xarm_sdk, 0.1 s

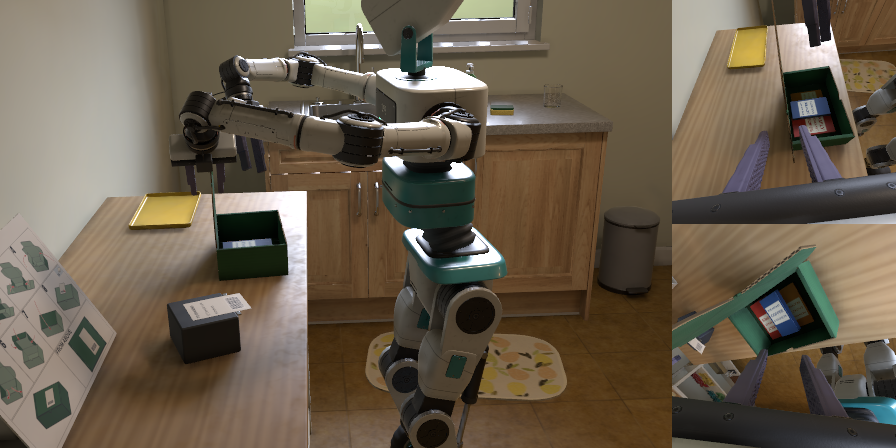R 460 -89 208, -11 53 -84, -65 -67 -35, 49. L 576 155 238, -1 -64 -77, -100 1 0, 45. Base. Camera 562 1748 727, -15 -93 -35, -98 17 -2
right.set_servo_cartesian([459.9, -88.5, 208.4, -157.7, 24.7, -34.3])
right.set_gripper_position(327)
left.set_servo_cartesian([576.1, 155.3, 237.5, 179.9, -39.9, -90.3])
left.set_gripper_position(301)
base.move(0.0, 0.0, 0.0)

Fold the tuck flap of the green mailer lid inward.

right.set_servo_cartesian([469.5, -120.4, 242.6, -156.0, 41.2, -44.0])
right.set_gripper_position(301)
left.set_servo_cartesian([576.1, 155.5, 237.3, 179.9, -39.8, -90.3])
base.move(0.2, 0.0, 0.0)
